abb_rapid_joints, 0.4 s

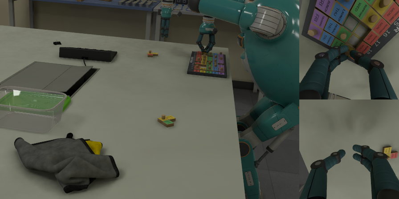R joints 105 75 -64 95 94 -94 -51, 557 -280 88, 0 0 -100, -9 100 0, 17, tips 0 -17 146, 12 16 147, -12 16 146. L joints 133 4 -84 82 -83 79 137, 329 -225 38, 1 -2 -100, 85 52 0, 2, tips 0 10 145, 12 -9 147, -12 -10 147. Torso joints 332. Base. Camera 290 1902 539, 14 -92 -36, -98 -17 7
T_ROB_R: MoveAbsJ [104.8,75.4,-63.6,94.5,94.2,-94.0,-51.2], vmax, fine, tool0;
T_ROB_R: g_MoveTo 16.6;
T_ROB_R: Set_thumb [0.0,-17.5,145.8];
T_ROB_R: Set_index [11.5,16.2,146.6];
T_ROB_R: Set_middle [-11.5,16.2,146.4];
T_ROB_L: MoveAbsJ [132.6,3.7,-83.9,81.8,-82.7,79.2,137.1], vmax, fine, tool0;
T_ROB_L: g_MoveTo 2.1;
T_ROB_L: Set_thumb [0.0,9.8,145.1];
T_ROB_L: Set_index [11.5,-9.3,146.6];
T_ROB_L: Set_middle [-11.5,-9.6,146.7];
Set_torso [331.6];
Set_base [0.0,0.0,0.0];

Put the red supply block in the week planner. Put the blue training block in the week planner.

T_ROB_R: g_MoveTo 17.0;
T_ROB_R: Set_thumb [0.0,-17.6,145.8];
T_ROB_R: Set_index [11.5,16.6,146.6];
T_ROB_R: Set_middle [-11.5,16.7,146.5];
T_ROB_L: MoveAbsJ [132.4,3.7,-84.0,81.5,-82.8,79.2,136.8], vmax, fine, tool0;
T_ROB_L: g_MoveTo 0.0;
T_ROB_L: Set_thumb [0.0,8.4,144.6];
T_ROB_L: Set_index [11.5,-7.1,145.9];
T_ROB_L: Set_middle [-11.5,-9.3,145.7];
Set_base [-0.1,0.2,0.0];
